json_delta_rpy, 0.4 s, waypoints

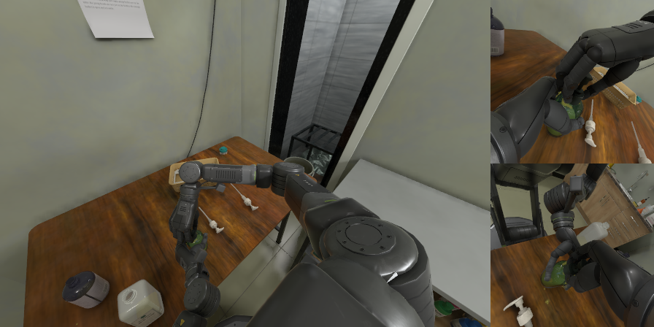R 401 -123 122, 0 0 -100, -55 83 0, 18, tips 14 33 123, 23 67 126, 4 65 125, -13 60 121, -28 62 109. L 411 -135 76, 57 -71 -42, -78 -62 -1, 39, tips 18 -16 124, 21 -69 125, 4 -73 125, -13 -77 121, -27 -88 110. Base. Head -42 38. Camera 66 -59 674, 57 -53 -63, -67 -74 1

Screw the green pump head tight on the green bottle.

{"right": {"position": {"x": -1.8, "y": -0.8, "z": 0.3}, "rotation": {"roll": -0.1, "pitch": 0.2, "yaw": -33.4}, "grip": 0.02, "thumb": {"thumb_x": 8.4, "thumb_y": 38.1, "thumb_z": -21.4}, "index": {"index_x": -3.3, "index_y": -27.6, "index_z": -11.1}, "middle": {"middle_x": 1.3, "middle_y": -17.1, "middle_z": -6.3}, "ring": {"ring_x": 0.0, "ring_y": -2.8, "ring_z": 0.0}, "little": {"little_x": 0.0, "little_y": -2.9, "little_z": 0.0}}, "left": {"position": {"x": -0.4, "y": -1.0, "z": -0.8}, "rotation": {"roll": -0.2, "pitch": 0.1, "yaw": 0.0}, "grip": 0.26, "thumb": {"thumb_x": -0.9, "thumb_y": -27.3, "thumb_z": -6.0}, "index": {"index_x": -0.5, "index_y": 14.1, "index_z": -3.1}, "middle": {"middle_x": 0.2, "middle_y": 8.4, "middle_z": -2.3}, "ring": {"ring_x": 0.6, "ring_y": 4.5, "ring_z": -0.4}, "little": {"little_x": -0.1, "little_y": -1.1, "little_z": 0.0}}, "base": {"forward": -0.1, "left": 0.2, "turn_left": 0.0}}
